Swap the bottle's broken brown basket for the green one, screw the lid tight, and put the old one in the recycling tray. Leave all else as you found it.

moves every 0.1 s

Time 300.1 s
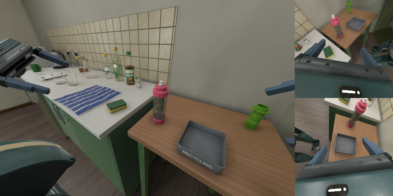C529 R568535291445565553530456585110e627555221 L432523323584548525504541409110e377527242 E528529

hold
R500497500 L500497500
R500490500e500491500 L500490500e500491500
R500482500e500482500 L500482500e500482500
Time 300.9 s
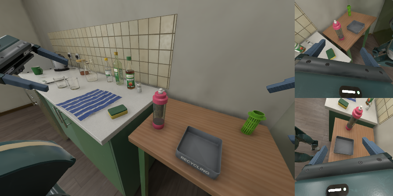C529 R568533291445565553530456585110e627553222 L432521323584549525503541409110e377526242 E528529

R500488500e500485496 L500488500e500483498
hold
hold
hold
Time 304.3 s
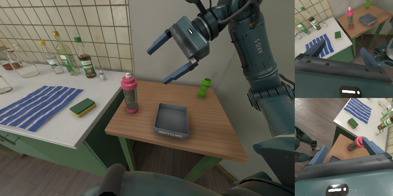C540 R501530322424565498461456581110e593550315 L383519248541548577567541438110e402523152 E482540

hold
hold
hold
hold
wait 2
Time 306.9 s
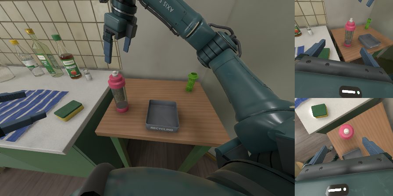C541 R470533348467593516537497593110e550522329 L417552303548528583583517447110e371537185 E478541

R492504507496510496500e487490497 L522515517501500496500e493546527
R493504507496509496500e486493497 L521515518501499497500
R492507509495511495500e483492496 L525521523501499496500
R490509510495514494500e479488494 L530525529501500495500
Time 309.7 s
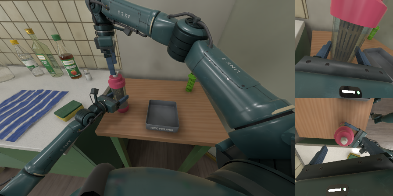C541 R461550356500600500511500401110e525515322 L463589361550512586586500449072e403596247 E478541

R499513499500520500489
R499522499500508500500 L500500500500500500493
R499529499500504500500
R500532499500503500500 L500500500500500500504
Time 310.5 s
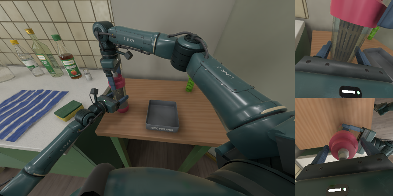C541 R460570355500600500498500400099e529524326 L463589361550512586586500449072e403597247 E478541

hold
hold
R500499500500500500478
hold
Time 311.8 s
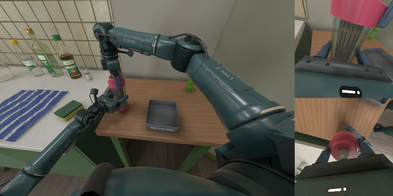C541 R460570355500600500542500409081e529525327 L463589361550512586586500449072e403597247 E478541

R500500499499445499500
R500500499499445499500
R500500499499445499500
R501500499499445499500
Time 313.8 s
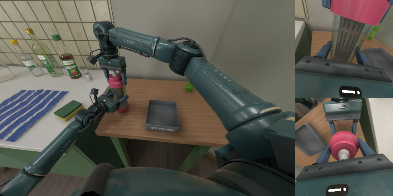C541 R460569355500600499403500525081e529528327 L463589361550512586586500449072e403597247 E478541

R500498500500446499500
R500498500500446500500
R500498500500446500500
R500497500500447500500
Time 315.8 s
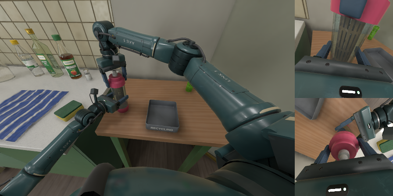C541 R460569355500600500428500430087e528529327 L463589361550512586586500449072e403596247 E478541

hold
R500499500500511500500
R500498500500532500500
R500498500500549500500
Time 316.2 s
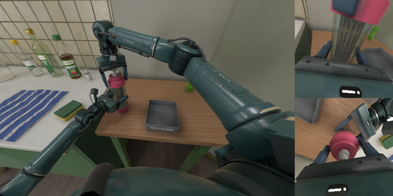C541 R460569355500600500416500446092e528528327 L463589361550512586586500449072e403597247 E478541

R500499500500556500500
R500500499501558501500
R500501499501558501500
R501501500500557500500
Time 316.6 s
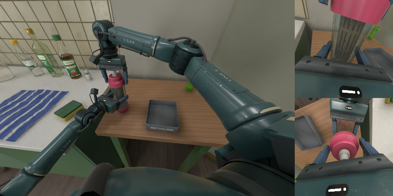C541 R460569355500600500401500515092e529528327 L463589361550512586586500449072e403597247 E478541

R500500500500557500500
R500500500500558500500
R500500500500558501500
R500500500500557500500
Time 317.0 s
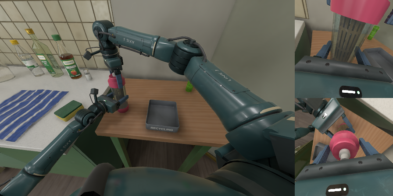C541 R460569355500600500454500589092e529528327 L463589361550512586586500449072e403597247 E478541

R500500500501557500500
R500501500501557500500
R500500501501557500500
R500500501500558500500
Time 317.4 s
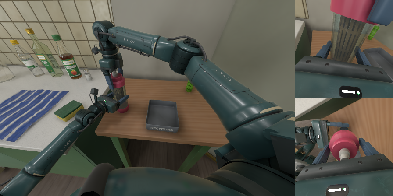C541 R460569355501600500534500594092e529527327 L463589361550512586586500449072e403597247 E478541

R500500500500558501500
R500500500500557501500
R500500500500557500500
R500500500500558500500
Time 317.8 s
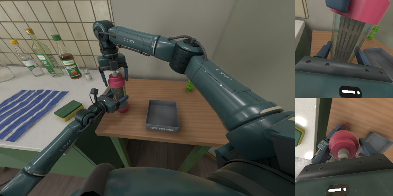C541 R460569355500600499593500538092e529527327 L463589361550512586586500449072e403597247 E478541

R500500499501558500500
R500500500501557500500
R500501500500557500500
R500501500500557500500
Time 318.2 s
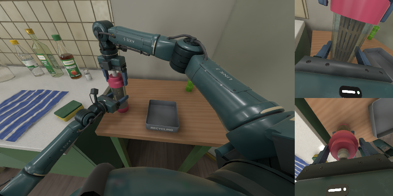C541 R460569355500600500590500457092e529526327 L463589361550512586586500449072e403597247 E478541

R500500500500557500500
R500500500500557500500
R500500500500558500500
R500500500501547500500
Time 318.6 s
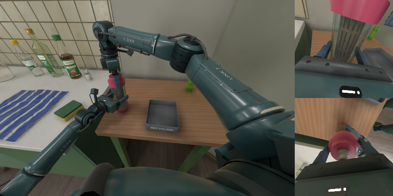C541 R460569355501600499529499404092e529526327 L463589361550512586586500449072e403597247 E478541

R500500500501525500500
hold
hold
R500500500500500500485
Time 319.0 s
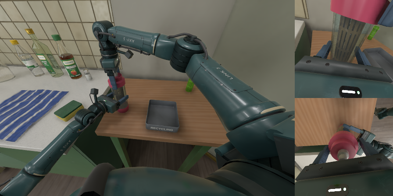C541 R460569355501600500507500400092e529525327 L463589361550512586586500449072e403597247 E478541

hold
hold
hold
hold
R500500499499500500494
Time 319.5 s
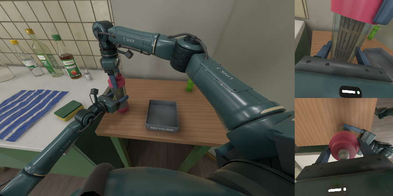C541 R460569355501600501506501400082e529525327 L463589361550512586586500449072e403597247 E478541

R500500499499489500500
R500500499499467500500
R500500499499450500500
R500500499499443500500
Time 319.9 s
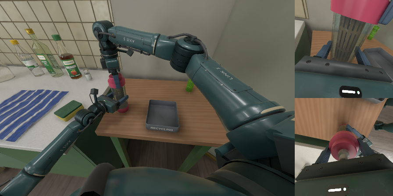C541 R460569355500600501536500407081e529526327 L463589361550512586586500449072e403597247 E478541

R500500499499442499500
R500500499499442499500
R500500499499442499500
R501500499499442499500
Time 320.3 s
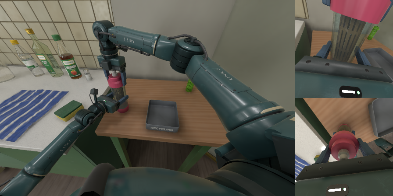C541 R460569356500600501596501473081e529526327 L463589361550512586586500449072e403597247 E478541

R501500499499441499500
R501500499499441498500
R501500499499442498500
R501500499499442498500
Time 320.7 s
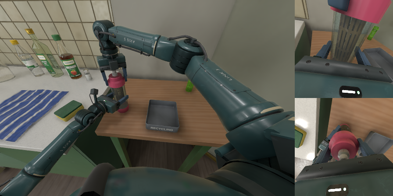C541 R460569355499600500585501553081e529527327 L463589360550511586586500449072e403597247 E478541

R501500499500442498500
R501500499500442498500
R501500500500441498500
R501501500500441499500
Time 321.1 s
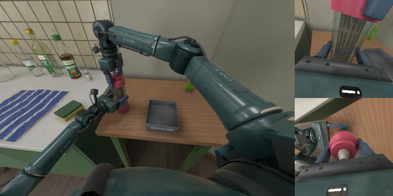C541 R460569355499600500517500599081e529528327 L463589360550511586586500449072e403597247 E478541

R501500500500442499500
R501500500500443499500
R501500500501443499500
R501500500501442499500
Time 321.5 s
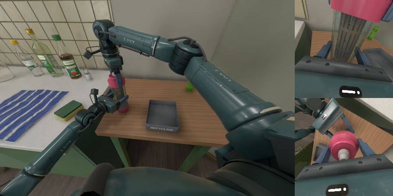C541 R460568355500600499438500579081e529528327 L463589361550511586586500449072e403597247 E478541

R500499500501442499500
R500499501500443499500
R500499501500443500500
R500498500500442500500
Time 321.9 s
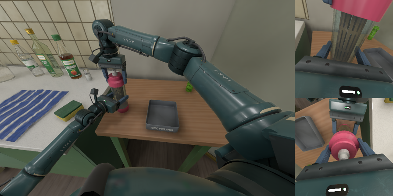C541 R460568355500600499400500507081e528528327 L463589361550512586586500449072e403597247 E478541

R500498500501442500500
R500498499500442500500
R500498500500453500500
R500498500500475500500
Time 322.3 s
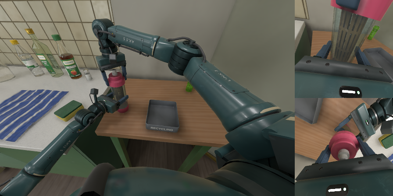C541 R460568355500600500425500434081e528528327 L463589361550512586586500449072e403597247 E478541

hold
R500500500500499500500
hold
hold
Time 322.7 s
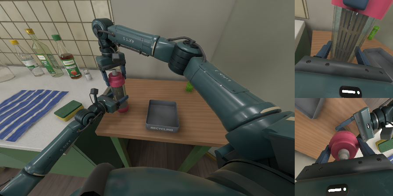C541 R460568355500600500429500429081e528528327 L463589361550512586586500449072e403597247 E478541

R500492500500504500500
R501483501500507500500
R506474508500512500500
R512472517500516500500
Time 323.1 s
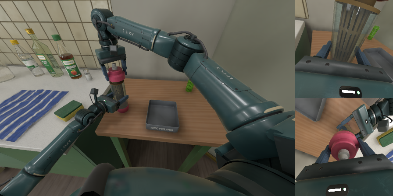C541 R462560358500600500421500439081e527525326 L463589361550512586586500449072e403597247 E478541

R520482528500518500500
R526497536500518500500
R532510538500519500500
R535517535501520500500
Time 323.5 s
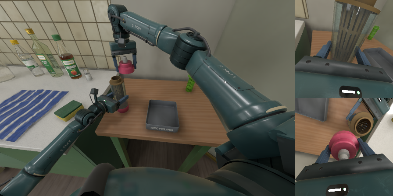C541 R471558370500600499409500459081e529523326 L463589361550512586586500449072e403597247 E478541

R536522530501520500500
R536525525500519500500
R537529520500519500500
R537532517500519500500
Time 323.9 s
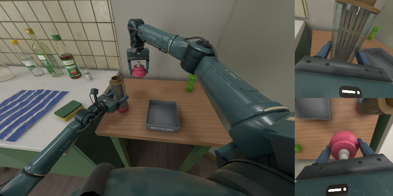C541 R489571382500600500400500491081e539529329 L463589361550512586586500449072e403597247 E478541

R535535513500519500500
R533537510500519500500
R531539507501519500500
R529541505501519500500
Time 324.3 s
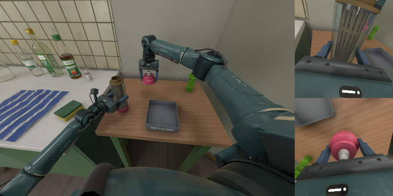C541 R501584386500600500401500515081e552537331 L463589361550512586586500449072e403597247 E478541

R525545503500519500500
R520547502500519500500
R515546502500518500500
R510543502500517500500
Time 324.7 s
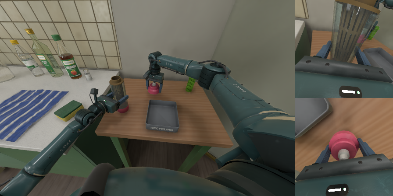C541 R510606387500600500410500545081e559546330 L463589361550512586586500449072e403597247 E478541

R506535501500513500500
R502526500501508500500
R501517500501504500500
R500512500
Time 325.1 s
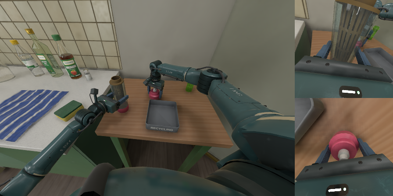C541 R512616387500600500416500554081e560551330 L463589361550512586586500449072e403597247 E478541

R500507500
hold
R500504500500500500500
hold
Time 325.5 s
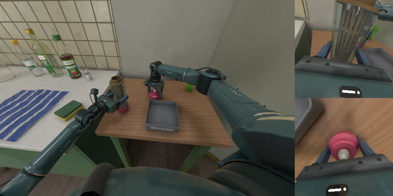C541 R511617387500600499416500554081e559552330 L463589361550512586586500449072e403597247 E478541

hold
R500500500500500500500
hold
R500500501
hold
R500500500500500500514
hold
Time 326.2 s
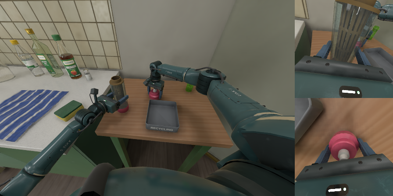C541 R511617387500600499416500555087e559552330 L463589361550512586586500449072e403597247 E478541

hold
hold
hold
R500496500501502501500
R499490500500505501500
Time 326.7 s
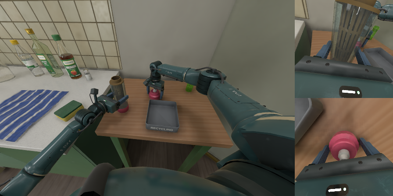C541 R511616387499600500417500555095e560552330 L463589361550512586586500449072e403597247 E478541

R499479499500510503500
R497470498499514504500
R496463498499517505500
R494461497499518505500
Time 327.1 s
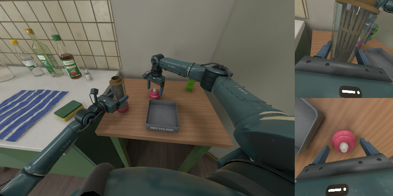C541 R510605387494600499429496570095e563547330 L463589361550512586586500449072e403597247 E478541

R491460495499518505500
R489461493499518506500
R485462492499518506500
R483464490498517506474
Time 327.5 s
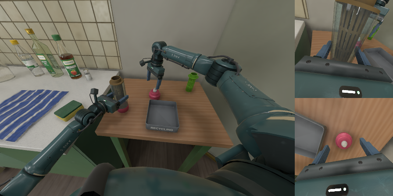C541 R507590385487599501447493585095e566541330 L463589361550512586586500449072e403597247 E478541

R480465488498517505500
R479467488499518505500
R476469486499518506500
R475471485499518506500
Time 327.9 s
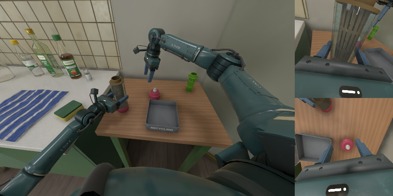C541 R497574379479598503474491596069e565536330 L463589361550512586586500449072e403597247 E478541

R473472484499518505500
R472474483499518505500
R470476482499518506500
R470479482499518506500
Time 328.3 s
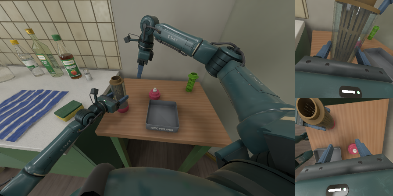C541 R485563372473596508501492600069e562532330 L463589361550512586586500449072e403597247 E478541

R468481482499518506500
R468483481499518506500
R467487480498518506500
R466490480498518505500
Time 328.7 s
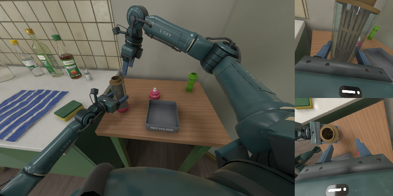C541 R472556363468594514528495596069e556529330 L463589361550512586586500449072e403597247 E478541

R467498481499518505500
R471505482499516505500
R480510487499513504500e491500500
R489512494499509503500
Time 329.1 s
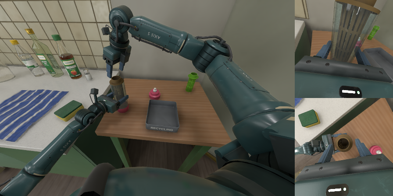C541 R460557356466592520549499587069e549528330 L463589361550512586586500449072e403597247 E478541

R496508499500505502500
R500504500
hold
hold
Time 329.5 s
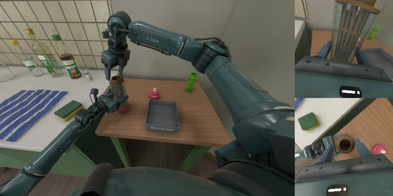C541 R459559356466591522553500585069e549529330 L463589361550512586586500449072e403597247 E478541

R500505500500499500488
R501510501
R501513501
R501511501499500499500
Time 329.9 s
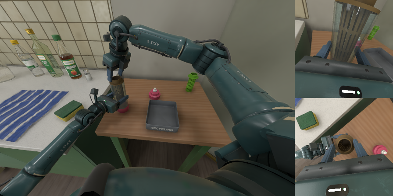C541 R459562356465591522552500585057e550530330 L463589361550512586586500449072e403597247 E478541

R501507500
hold
hold
R500500500500500500487
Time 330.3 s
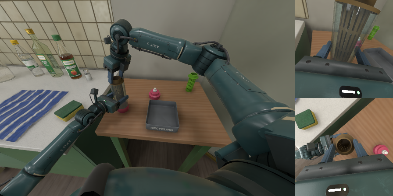C541 R460564356466592521552500585057e550531331 L463589361550512586586500449072e403597247 E478541

hold
hold
hold
R500499500
R500491500
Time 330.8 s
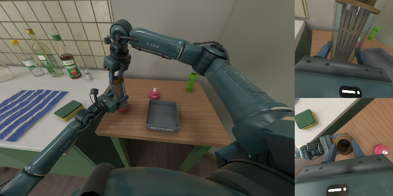C541 R460564356466592521552500585046e550531331 L463589361550512586586500449072e403597247 E478541

R500481500
R500468500
R499458500
R499450500
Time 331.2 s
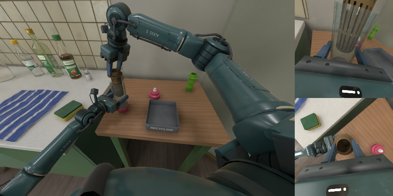C541 R460552356466592521552500585046e548525330 L463589361550512586586500449072e403597247 E478541

R500448499
R504448499
R509452498500501500500
R525468495500503501500
